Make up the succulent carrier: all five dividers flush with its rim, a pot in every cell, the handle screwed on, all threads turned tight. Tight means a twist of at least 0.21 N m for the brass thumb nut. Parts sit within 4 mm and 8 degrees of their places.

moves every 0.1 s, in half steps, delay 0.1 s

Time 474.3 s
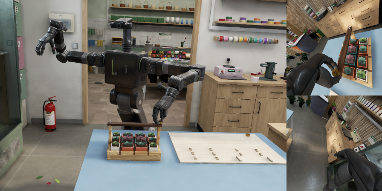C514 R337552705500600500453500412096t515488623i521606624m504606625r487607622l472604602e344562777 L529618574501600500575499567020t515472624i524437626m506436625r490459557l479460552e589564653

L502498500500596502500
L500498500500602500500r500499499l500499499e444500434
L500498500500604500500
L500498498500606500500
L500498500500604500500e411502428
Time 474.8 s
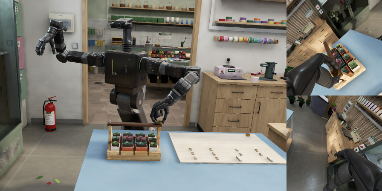C514 R337552705500600500453500412096t515488623i521606624m504606625r487607622l472604602e344562777 L529618574500600500599500488020t515472624i524437626m506436625r490458556l478458551e577564639

Re500502498 L500498500500594500500
L498496500500558498500
hold
L500498502
hold
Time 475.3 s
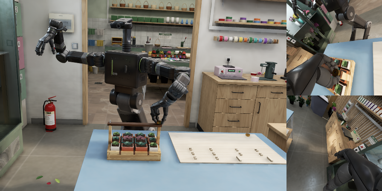C514 R337552705500600500453500412096t515488623i521606624m504606625r487607622l472604602e344562777 L529618573500600501574501433020t516472625i524437626m506437625r490458556l478458551e562565627

Lt501487497i498509498m500505498r500499500
L500498500498504500500t500494499i499504499m500502499
L500498500498508500500t500501500i500499500m500499500r500501500
L500500500500478500500r500501500
L500500500500434500500t500501500i500498500m500498500
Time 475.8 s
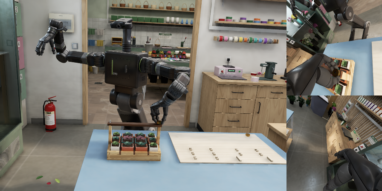C514 R337552705500600500453500412096t515488623i521606624m504606625r487607622l472604602e344562777 L529618574500600500572500431022t516473625i524437626m506436625r490457556l478458551e561565627

L502500502500404500500t500502500i500498500m500497500
L504498503500394500500t500504500i500496500m500496500
L502496502500392502500t500507500i500490499m500492500r500500503l500502503
L500498502498392502500t499505500i499492499r500501503l500501503
L498498502498396500500i499495499r500501507l501502505
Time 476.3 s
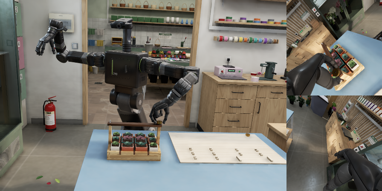C514 R337552705500600500453500412096t515488623i521606624m504606625r487607622l472604602e344562777 L529618573501600500600499499031t516478625i524431626m506431625r490458557l478458551e579565641

L498498500500404502500l500501502
L498498500500410502500l500500502
L500498500500414502500t500499500r500500502l501501503
L498498500500416500500r500500502
L498498500500416500500r500500502l501501503
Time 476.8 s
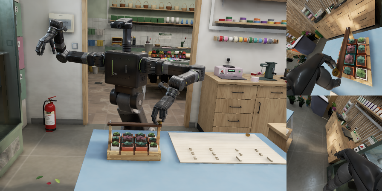C514 R337552705500600500453500412096t515488623i521606624m504606625r487607622l472604602e344562777 L529618574500600500567499574039t515480625i523426625m506426625r490459563l478460556e590564654

L498500498500414500500
L498500498500412500500r500500501
L498500498500404500500
L501498496498396500500
L501498496500392498500
